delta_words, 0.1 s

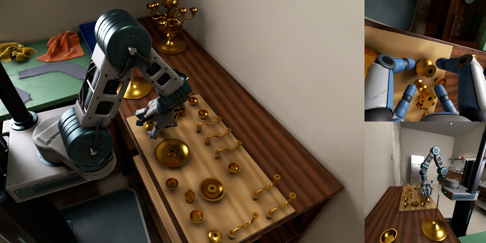R -112 769 733, -32 87 38, 15 -35 92, 63, tips 0 -41 158, 41 0 157, 0 41 157, -41 0 158. Base. Camera 853, -1 72 69, 100 1 0

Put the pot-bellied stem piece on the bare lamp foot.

R down 2 away 1 tipaway 0 open 1t500500500i499500500m500500500r499500500 B500500500
